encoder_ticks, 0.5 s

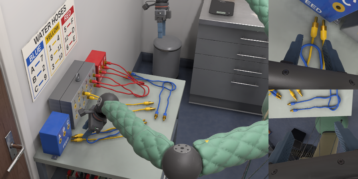R joints 122 60 -111 110 127 -79 47, 683 -271 303, -12 38 -92, -5 -93 -38, 78. L joints 100 42 -111 97 -115 59 -97, 932 225 72, 52 2 -85, 28 -95 14, 38. Torso joints 629. Base. Camera 501 1300 1238, 15 -76 -63, -98 -20 1
3441,2729,780,3303,3494,1146,2588,78,3182,2528,783,3148,743,2718,948,38,629,0,0,2048

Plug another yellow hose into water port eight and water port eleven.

3440,2729,781,3302,3494,1146,2588,81,3180,2527,783,3146,741,2718,949,38,629,0,0,2048
